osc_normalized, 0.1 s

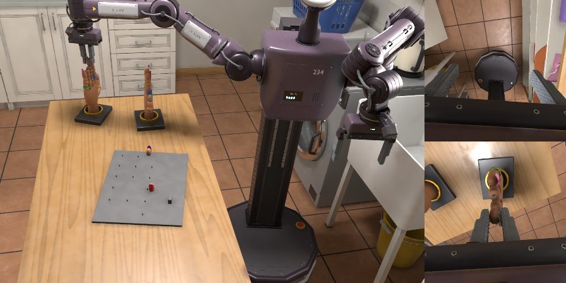R -66 -780 1123, 1 3 -100, -17 -99 -3, 18. L 538 62 1184, 0 0 -100, 0 -100 0, 110. Base. Camera 1379 -353 1829, -81 3 -59, 0 100 6

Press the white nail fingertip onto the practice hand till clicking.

[0.000, 0.000, 0.000, 0.000, 0.000, 0.000, 1.00, 0.000, -0.002, 0.000, 0.000, 0.000, 0.000, -1.00, 0.000, 0.000, 0.000]
